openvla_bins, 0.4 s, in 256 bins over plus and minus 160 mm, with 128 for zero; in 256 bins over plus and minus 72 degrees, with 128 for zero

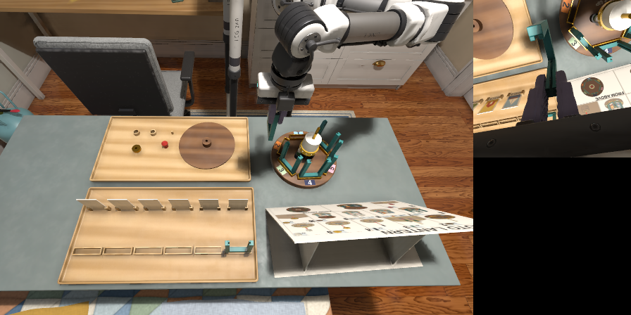R 97 -97 577, -3 49 87, 100 2 2, 12. Base. Camera 1509, 2 -51 -86

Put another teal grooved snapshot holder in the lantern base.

167 121 176 127 148 161 1 128 128 128
